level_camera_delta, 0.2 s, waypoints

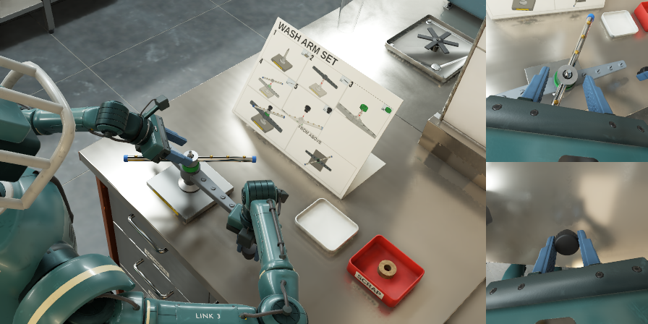R 100 1151 739, -2 100 0, 87 2 -49, 34. L -64 1055 949, 72 67 20, 27 0 -96, 56. Base. Camera 1202, 6 75 66, 100 -7 0

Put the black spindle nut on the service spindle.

R500448501500495500488 L468469508500495501500 B500500500
